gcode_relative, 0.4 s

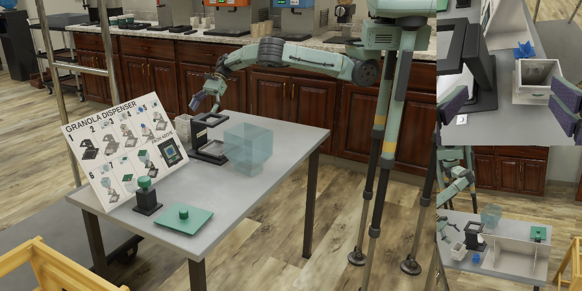R 849 43 137, 32 67 -67, 89 -45 -2, 105. Base. Camera 375 1539 686, 24 -88 -42, -97 -25 -4

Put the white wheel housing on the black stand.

G91 G1 X50.4 Y-0.2 Z5.6 A-0.6 B0.2 C-1.1 S105.4
